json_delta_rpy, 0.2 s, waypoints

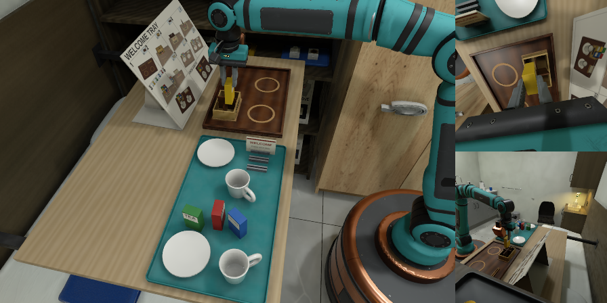R 778 -140 147, 0 0 -100, 100 6 0, 23. Camera 544 644 727, 20 -64 -74, -96 -27 -4

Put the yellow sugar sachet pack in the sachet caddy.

{"arm": {"position": {"x": 0.0, "y": 0.6, "z": -1.6}, "grip": 0.19}}
